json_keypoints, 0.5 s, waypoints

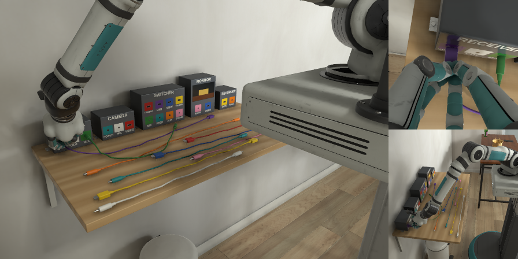R 693 379 969, 63 -10 -77, -55 -75 -35, 0, tips 0 -8 144, 5 -2 149, 9 7 147, 0 4 149, -10 -3 147. Base. Camera -162 588 1336, 71 -59 -38, -63 -77 1
{"arm": {"points": [617.0, 390.7, 1061.8, 698.2, 386.1, 973.0, 687.1, 371.0, 965.9], "thumb": [0.0, -7.9, 144.2], "index": [5.3, -2.0, 148.7], "middle": [9.3, 7.0, 147.4], "ring": [0.4, 4.5, 148.7], "little": [-9.8, -3.0, 146.6]}, "base": [0.0, 0.0, 0.000]}

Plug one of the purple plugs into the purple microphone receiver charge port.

{"arm": {"points": [618.1, 390.2, 1061.6, 707.8, 396.4, 978.5, 681.2, 359.8, 961.2], "thumb": [0.0, -21.4, 146.6], "index": [21.3, -6.6, 146.9], "middle": [12.7, 17.7, 147.0], "ring": [-14.1, 19.0, 146.7], "little": [-22.8, -7.7, 146.9]}, "base": [-0.2, 0.0, 0.000]}
